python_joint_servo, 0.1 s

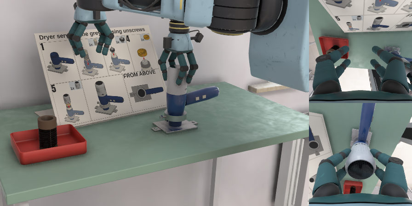R joints 102 3 -112 77 -72 72 64, 476 40 157, 0 0 -100, -100 -7 0, 40, tips 20 -28 130, 19 29 131, -19 28 130, -19 -28 131. L joints 94 36 -88 63 -89 95 -63, 593 261 236, 0 0 -100, 0 -100 0, 51, tips 19 34 131, 19 -33 131, -19 -33 131, -19 33 131. Torso joints 765. Base. Camera -477 777 477, 78 -54 -32, -56 -83 3
right.servo_j([1.785, 0.056, -1.953, 1.343, -1.265, 1.264, 1.124])
right.gripper.move(0.040)
right.move_thumb(0.020, -0.028, 0.130)
right.move_index(0.019, 0.029, 0.131)
right.move_middle(-0.019, 0.028, 0.130)
right.move_ring(-0.019, -0.028, 0.131)
left.servo_j([1.640, 0.626, -1.537, 1.103, -1.555, 1.662, -1.092])
left.gripper.move(0.051)
left.move_thumb(0.019, 0.034, 0.131)
left.move_index(0.019, -0.033, 0.131)
left.move_middle(-0.019, -0.033, 0.131)
left.move_ring(-0.019, 0.033, 0.131)
torso.move(0.765)
base.move(0.000, 0.000, 0.000)

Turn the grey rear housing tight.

right.servo_j([1.816, 0.045, -1.995, 1.346, -1.223, 1.233, 1.726])
right.gripper.move(0.025)
right.move_thumb(0.019, -0.001, 0.120)
right.move_index(0.019, -0.013, 0.110)
right.move_middle(-0.019, -0.012, 0.111)
right.move_ring(-0.019, 0.012, 0.111)
left.servo_j([1.640, 0.626, -1.537, 1.104, -1.555, 1.663, -1.091])
left.move_index(0.019, -0.034, 0.131)
left.move_middle(-0.019, -0.034, 0.131)
